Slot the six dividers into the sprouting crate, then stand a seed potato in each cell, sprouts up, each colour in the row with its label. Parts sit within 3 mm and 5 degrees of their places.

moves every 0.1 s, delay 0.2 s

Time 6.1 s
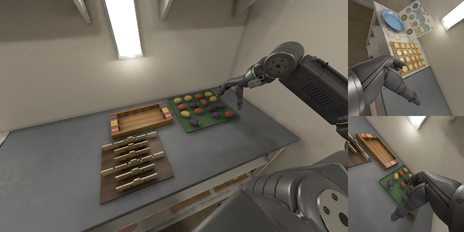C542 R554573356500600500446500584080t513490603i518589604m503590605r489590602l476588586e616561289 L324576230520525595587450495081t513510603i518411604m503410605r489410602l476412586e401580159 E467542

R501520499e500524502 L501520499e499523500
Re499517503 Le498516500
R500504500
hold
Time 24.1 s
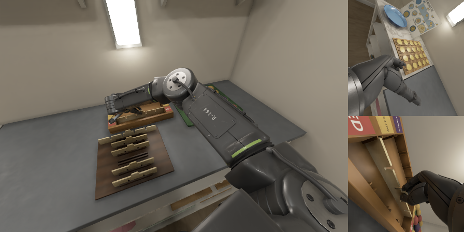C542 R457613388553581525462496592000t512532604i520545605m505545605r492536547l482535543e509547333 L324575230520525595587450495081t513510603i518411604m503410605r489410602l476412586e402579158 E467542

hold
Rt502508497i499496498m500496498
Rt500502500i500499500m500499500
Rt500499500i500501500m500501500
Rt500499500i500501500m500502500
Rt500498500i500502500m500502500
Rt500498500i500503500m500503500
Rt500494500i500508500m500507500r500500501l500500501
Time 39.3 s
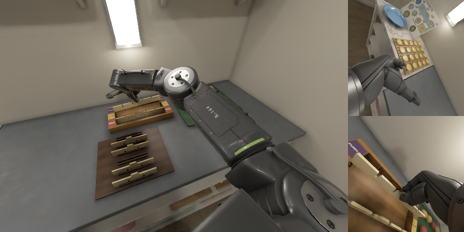C542 R451602400528595512471496596001t513531604i520543606m506545605r491536547l482535543e510546333 L324575230520525595587450495081t513510603i518411604m503410605r489410602l476412586e402579158 E467542

R502505499
R501506500
hold
hold
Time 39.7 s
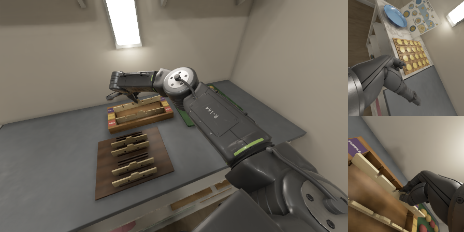C542 R451604400529595513471495596001t513531604i520543606m506545605r491536547l482535543e509547333 L324575230520525595587450495081t513510603i518411604m503410605r489410602l476412586e402579158 E467542

R502500499
R502500499
Rt504514495i499497498m499495497
hold
hold
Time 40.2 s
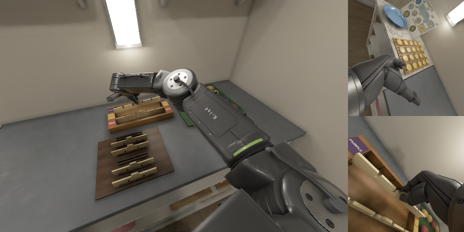C542 R451605400529595513471495596001t513531604i520543606m506545605r491536547l482535543e509548333 L324575230520525595587450495081t513510603i518411604m503410605r489410602l476412586e402579158 E467542

hold
R501501499500500501500
R501502499499499502500
R502504500499499503500
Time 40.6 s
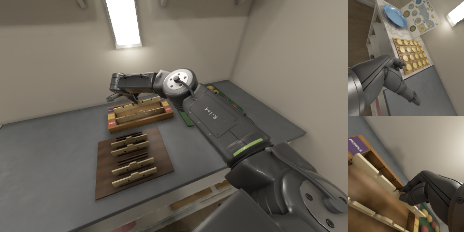C542 R451605400529595513471495596000t513531604i520543606m505545604r491536547l482535543e509548333 L324575230520525595587450495081t513510603i518411604m503410605r489410602l476412586e402579158 E467542

R503504500499500503500
R503504500499500503500
hold
R502501500
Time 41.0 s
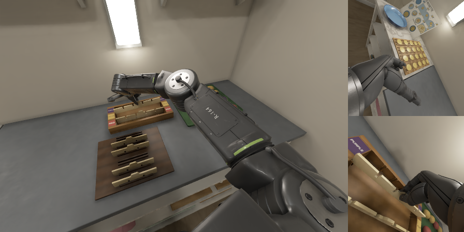C542 R451607400526596512471496596000t513531604i520543606m505545604r491536547l482535543e511548333 L324575230520525595587450495081t513510603i518411604m503410605r489410602l476412586e402579158 E467542

hold
hold
hold
hold
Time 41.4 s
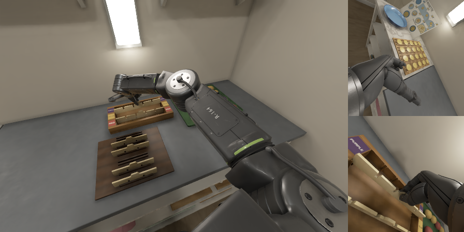C542 R451607400525596512471496596000t513531604i520543606m505545604r491536547l482535543e511549334 L324575230520525595587450495081t513510603i518411604m503410605r489410602l476412586e402579158 E467542

R501499500499499499500
R500499500
hold
R501499499499500500500
R501500499499501501500
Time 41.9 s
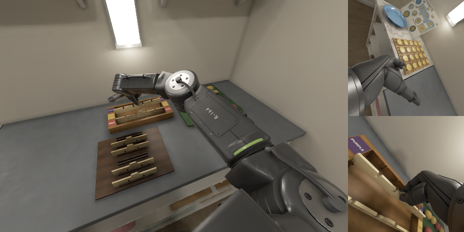C542 R451607400526596511470497595000t513531604i520543606m505545604r491536547l482535543e510549333 L324575230520525595587450495081t513510603i518411604m503410605r489410602l476412586e402579158 E467542

R502501499499501502500
hold
hold
hold
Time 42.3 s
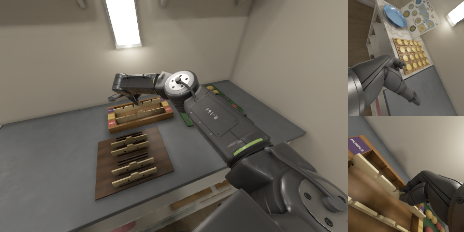C542 R451607400525596510471498596000t513531604i520543606m505545604r491536547l482535543e510549333 L324575230520525595587450495081t513510603i518411604m503410605r489410602l476412586e402579158 E467542

Rm499496498
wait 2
R501501499
R501503499
R502505499500500501500
R502506499
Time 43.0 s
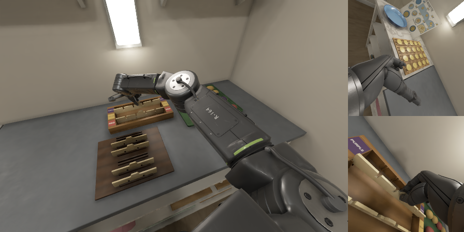C542 R451608400525596510471498596001t513531604i520543606m504545604r491536547l482535543e510550333 L324575230520525595587450495081t513510603i518411604m503410605r489410602l476412586e402579158 E467542

R502507499500500502500
R502507499
R502507499
R502506499
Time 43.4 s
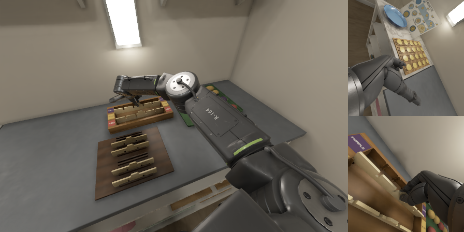C542 R451610400523597510471497596001t513531604i520543606m504545605r491536547l482535543e511551334 L324575229520525595587450495081t513510603i518411604m503410605r489410602l476412586e402579158 E467542

R502506500
R502506500
hold
R501502499
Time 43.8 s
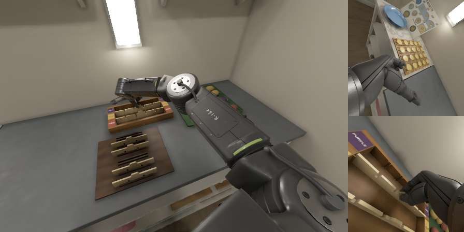C542 R452613400523597510471497596001t513531604i520544606m504545604r491536547l482535543e511552334 L324575230520525595587450495081t513510603i518411604m503410605r489410602l476412586e402579158 E467542

R501501499
hold
hold
Rt502508497i500498499m500498499
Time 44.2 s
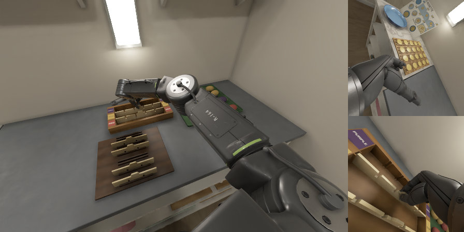C542 R451613400523597510471497596001t513531604i520544606m504545604r491536547l482535543e511552334 L324575230520525595587450495081t513510603i518411604m503410605r489410602l476412586e402579158 E467542

Rt500501500i500499500m500499500
Rt500499500i500501500m500501500
Rt500499500i500502501m500502500
Rt501499500i500503501m500503500
Rt501498500i500504501m500503500
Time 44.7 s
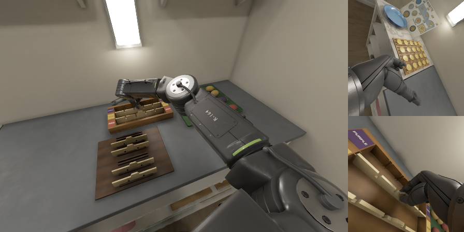C542 R451613400523597510471497596004t512529605i520545606m504547604r491536547l482535543e511553334 L324575230520525595587450495081t513510603i518411604m503410605r489410602l476412586e402579158 E467542

Rt501493500i499509500m500507501r500499502l500499502
Rt500493500i499511499m500508501r500498503l501498503
Rt500496500i500509499r500498505l500498505
Ri501505499m501503500r500500504
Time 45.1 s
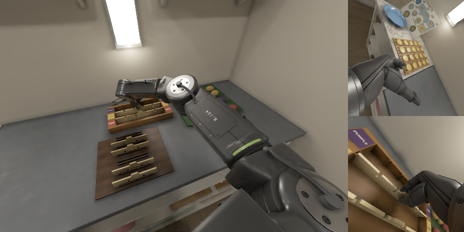C542 R451613400523597510471497596019t513523605i519554606m504555605r491535550l482534545e511553334 L324575230520525595587450495081t513510603i518411604m503410605r489410602l476412586e402579158 E467542

Rr500500502
Rr500500502l501500501
Ri500499500l501500501
R502498500r500500502l501500501
R502492499l500500502
R502480499l500500501
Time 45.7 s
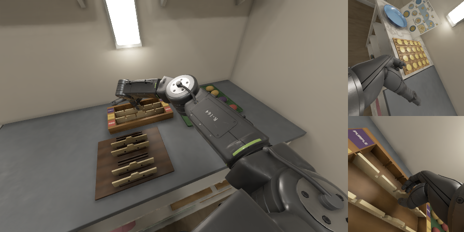C542 R451613400523597510471497596021t513523605i520556606m505556605r492534554l482533549e511553334 L324575230520525595587450495081t513510603i518411604m503410605r489410602l476412586e402579158 E467542

R502469490r500499501e508477502
R503462471499499500500e518464504
R504464449
R505473430499498499500
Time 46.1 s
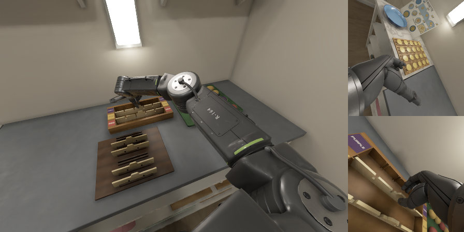C542 R451607398523597510471497596021t513523605i520556606m505556605r492534555l482533550e514546335 L324575229520525595587450495081t513510603i518411604m503410605r489410602l476412586e402579158 E467542

R505482419499497499500e520462498
R505490414e509462492
R506496414498498498500e497459485
R506501415498498498500e487459479
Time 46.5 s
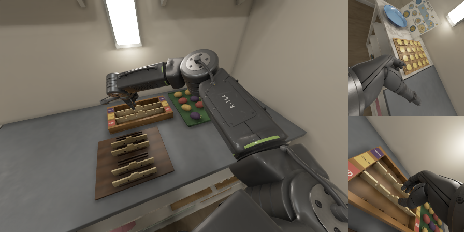C542 R452598372522597511468497595021t513523605i520556606m505556605r492533555l482533550e522532335 L324575230520525595587450495081t513510603i518411604m503410605r489410602l476412586e401579158 E467542

R506508425498498498500e482467479
R506519446e481486486
R504524468e484501494
R503519486
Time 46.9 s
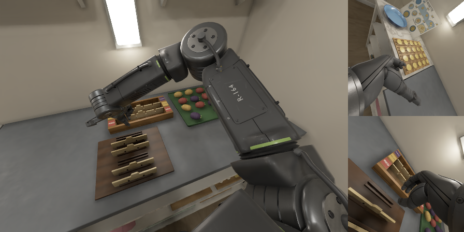C542 R453600347523597511465498594021t513523605i520556606m505556605r492533555l482533550e518521329 L324575230520525595587450495081t513510603i518411604m503410605r489410602l476412586e402579159 E467542

hold
R501502498499500500500
hold
R501499499
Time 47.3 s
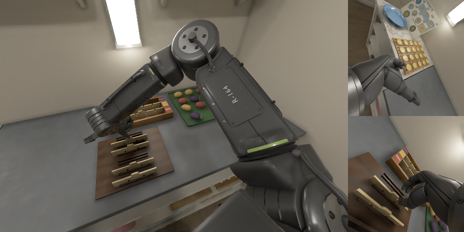C542 R454605343524597510465499594021t513523605i520556606m505556605r492533555l482533550e516522328 L324575230520526595587450495081t513510603i518411604m503410605r489410602l476412586e402579158 E467542

hold
hold
R501509500
R501517499
R501522499
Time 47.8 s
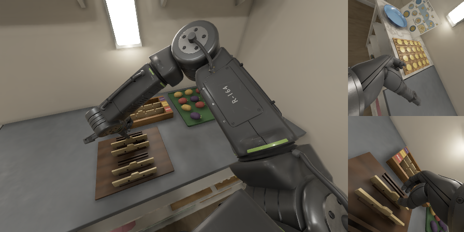C542 R453605343524597509465500594021t513523605i520556606m505556605r492533555l482533550e515523329 L324575230520525595587450495081t513510603i518411604m503410605r489410602l476412586e402579158 E467542

R501521500
R501514500
hold
hold
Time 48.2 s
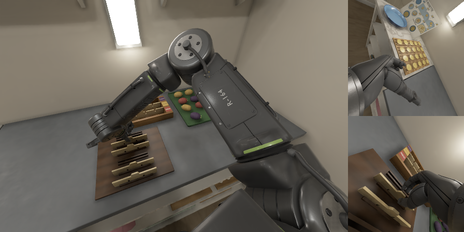C542 R453612343524597509465500594021t513523605i520556606m505556605r492533555l482533550e513527330 L324575230520525595587450495081t513510603i518411604m503410605r489410602l476412586e402579158 E467542

R502500499
hold
hold
Rt500506500i500494500m500495500
hold
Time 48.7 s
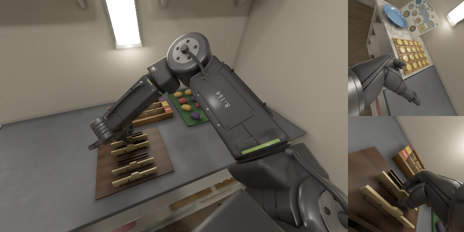C542 R453613343524597509465500594021t513523605i520556606m505556605r492533555l482533550e513527330 L324575230520525595587450495081t513510603i518411604m503410605r489410602l476412586e402579158 E467542

Rt500506500i500494500m500495500
Rt500505500i500494500m500495500
Rt500505500i500494500m500495500
Rt500505500i500493500m500495500
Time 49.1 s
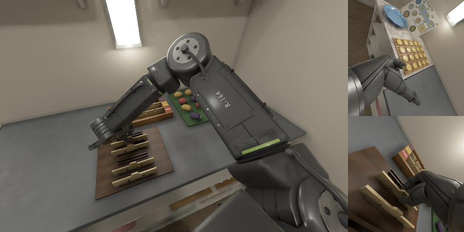C542 R453613343524597509465500594007t513529605i520549606m505550605r492533555l482533550e513527330 L324575230520525595587450495081t513510603i518411604m503410605r489410602l476412586e402579158 E467542

Rt500503500i500498499m500494500
Rt500503499i499496499m500498500
Rt500508497i499495498m500498498
Rt501513495i498493497m499497497r500500498l500500498
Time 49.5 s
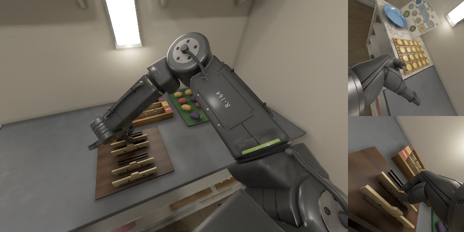C542 R453613343524597509465500594002t513531605i520546606m506545606r492533555l482533550e513527330 L324575230520525595587450495081t513510603i518411604m503410605r489410602l476412586e402579158 E467542

Rt501515495i498492497m499495497l501500498
Rr500500497
R501495500t501513495l501500498
R501489500i498491497r500500498
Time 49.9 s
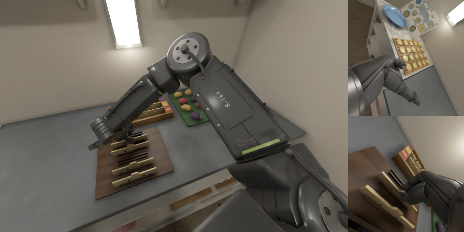C542 R453613343524597509465500594000t513533605i521546606m505546605r492533553l483533548e513527330 L324575230520525595587450495081t513510603i518411604m503410605r489410602l476412586e402579158 E467542

R502477500r500500498l500500498e506485496
R502463500e510477494
R503454507500493500500r500500498l500500498e520474496
R505453521501481499500e534478501
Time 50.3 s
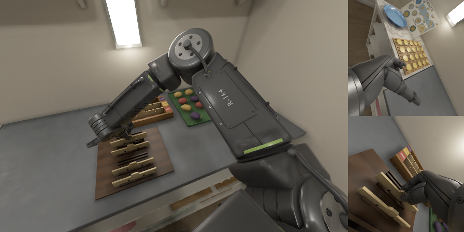C542 R453605343524597509465500594000t512532605i521544606m505546605r492533551l482533546e515523329 L324575230520525595587450495081t513510603i518411604m503410605r489410602l476412586e402579158 E467542

R507462534502469499500r500501498l500501498e549493512
R510475544502461499500e557509519
R511486549503457499500e558522522
R511493550503455499500e554528519
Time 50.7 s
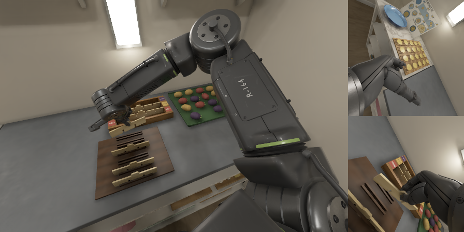C542 R455593355520596518435499576000t512532605i521544606m505546605r492534549l482534544e529519332 L324575230520525595587450495081t513510603i518411604m503410605r489410602l476412586e402579159 E467542

R511496550503454499500t502513495r500501499l500501499
R512497551503454500500
R512498552503455500500
R511498554503455501500
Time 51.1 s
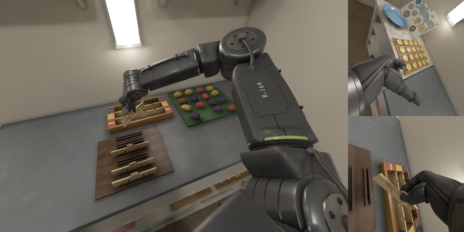C542 R458591372510595529405500531000t512532604i521544606m505546605r492535548l482535543e545528337 L324575230520525595587450495081t513510603i518411604m503410605r489410602l476412586e401579158 E467542

R511501554503456501500t503513496r499501499
R511506552503456501500
R510514542503462502500
R507523527502473502500
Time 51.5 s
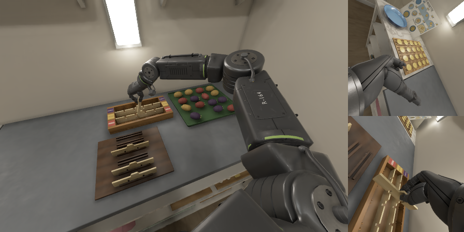C542 R460591388497595532401501487000t513532605i521544606m505546605r491536547l482535543e547542340 L324575230520525595587450495081t513510603i518411604m503410605r489410602l476412586e401579158 E467542

R504524514502485502500
R502516505
hold
hold
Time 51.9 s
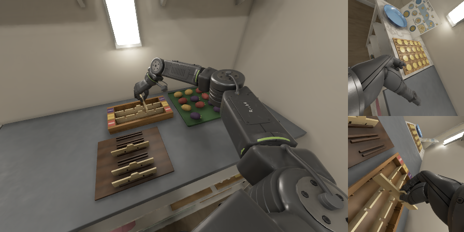C542 R462598395487594531407499464000t513532605i521544606m505546605r491536547l482535543e542552341 L324575229520525595587450495081t513510603i518411604m503410605r489410602l476412586e402579158 E467542

hold
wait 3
R501503500499502501500
R500507501498505503500
R500509501498506504500
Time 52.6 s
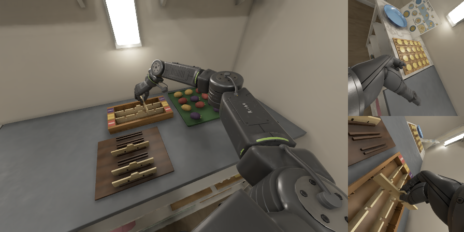C542 R462599395487594532407499464000t513532605i521544606m505546605r491536547l482535543e541552341 L324575229520525595587450495081t513510603i518411604m503410605r489410602l476412586e401579158 E467542

R500508500498505504500
R501506500
R501505500
R501504500
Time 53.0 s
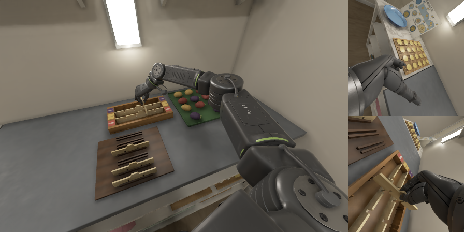C542 R461602396485594530405495470000t513532605i521544606m505546605r491536547l482535543e542555341 L324575229520525595587450495081t513510603i518411604m503410605r489410602l476412586e401579158 E467542

R501504499
R501504499e498499500
R502505499t503513495i497491496
hold
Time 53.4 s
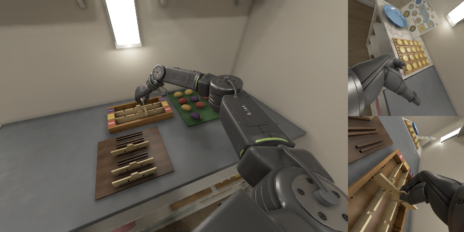C542 R461604396485594530405494470000t513532605i521544606m505546605r491536547l482535543e542555341 L324575229520525595587450495081t513510603i518411604m503410605r489410602l476412586e401579158 E467542

hold
hold
hold
hold
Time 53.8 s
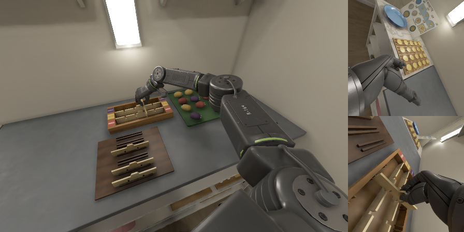C542 R461605396485594530405494470000t513532605i521544606m505546605r491536547l482535543e542555341 L324575229520525595587450495081t513510603i518411604m503410605r489410602l476412586e401579158 E467542

R502500499
R502502498
R502503497500501500500
R502505498499501500500
R502506500498500500500
R501507501497500499500
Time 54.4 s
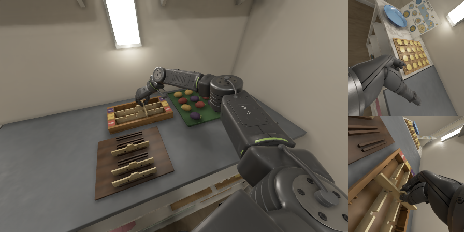C542 R461606395485594530405494471000t512532605i520544606m505546605r491536547l482535543e543555341 L324575229520525595587450495081t513510603i518411604m503410605r489410602l476412586e401579158 E467542

R501506501497500499500
R500506501
R501506501498500499500
R501506501498500499500
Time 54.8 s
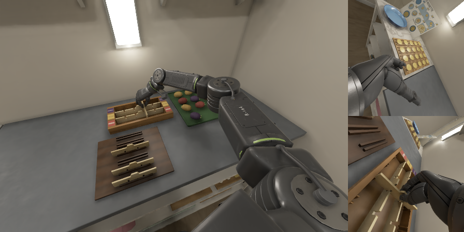C542 R461608396486595527405494471000t513532605i521544606m505546605r491536547l482535543e540557341 L324575229520525595587450495081t513510603i518411604m503410605r489410602l476412586e401579158 E467542

R501506501498500499500
R501507500
R501507500499500500500
R501507500
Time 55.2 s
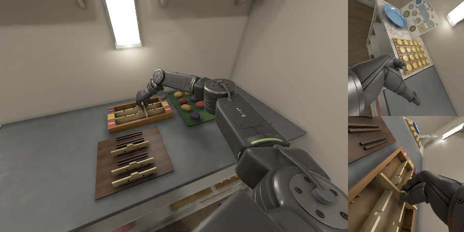C542 R461611396487596525405495471000t513532605i521544606m505546605r491536547l482535543e538559341 L324575229520525595587450495081t513510603i518411604m503410605r489410602l476412586e401579158 E467542

R501507500
R501506500
hold
hold
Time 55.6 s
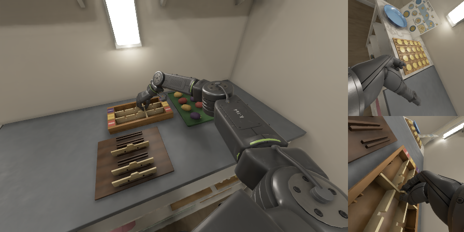C542 R461613396487596524405494471000t513532605i521544606m505546605r491536547l482535543e537560341 L324575230520525595587450495081t513510603i518411604m503410605r489410602l476412586e401579158 E467542

R501499500
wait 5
Rt501507498i499496499m500497499
Rt499500500i500499500m500499500
Rt500499500i500501500m500501500
Rt500499500i500502500m500502500
Rt500498500m500503500
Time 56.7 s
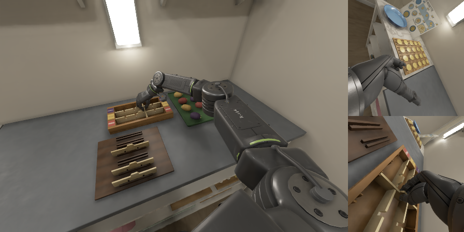C542 R461613396487596524405495471003t512530605i521545606m505547606r491536547l482535543e537560341 L324575230520525595587450495081t513510603i518411604m503410605r489410602l476412586e401579158 E467542

Rt500498500i500503500m500503500
Rt500492500i500510500m500508500r500500502l500500502
Rr500499503l500499503
Rt500495500i499507500r500499506l501498505
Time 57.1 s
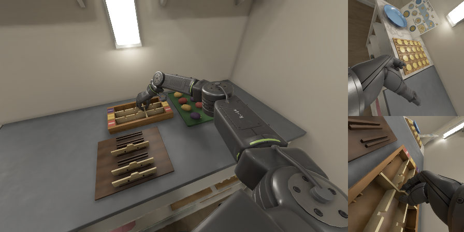C542 R461613396487596524405495471008t512528605i521548606m505550606r491536547l482535543e537560341 L324575229520525595587450495081t513510603i518411604m503410605r489410602l476412586e401579158 E467542

hold
Rl500500503
Rr500500502l500500501
Rl500500501
